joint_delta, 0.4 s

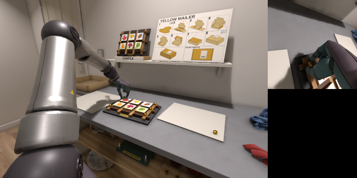R joints -57 44 -24 69 -22 59 83, 574 340 867, 0 0 -100, 85 -53 0, 12, tips 15 28 124, 15 64 125, 7 45 63, -10 43 56, -22 42 51. Torso joints 529. Base. Camera 46 -220 1153, 71 64 -30, 67 -75 -1

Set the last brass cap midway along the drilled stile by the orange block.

R503478498498500519486499t501500500i500500500m499498510r500497508l501497508 B500500500
